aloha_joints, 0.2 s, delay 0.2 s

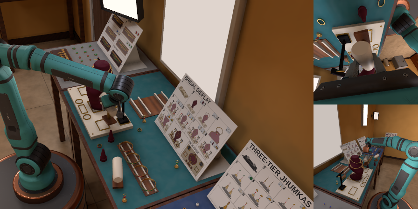R joints 17 -13 114 25 103 -133, 448 -21 162, -25 51 -82, -89 -45 0, 39. Camera 473 -1267 1125, 12 79 -60, 99 -11 6
[0.294, -0.219, 1.987, 0.439, 1.793, -2.328, 0.35]

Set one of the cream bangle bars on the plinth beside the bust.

[0.251, -0.300, 2.129, 0.491, 1.672, -2.219, 0.00]
